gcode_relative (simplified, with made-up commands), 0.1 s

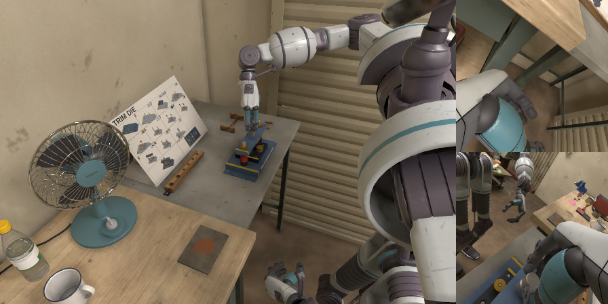R 457 -391 1029, -2 2 -100, -17 99 3, 18, tips 20 39 152, 33 77 154, 9 77 154. L 221 25 778, -20 -90 -39, -87 -2 49, 40, tips 21 -27 153, 30 -88 155, 6 -88 154. Base. Camera 211 596 1695, 26 -74 -62, -95 -31 -4

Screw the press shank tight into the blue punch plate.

T1 G91 G1 X-0.5 Y-0.1 Z0.1 A-0.1 B0.1 C-10.1 S3.0
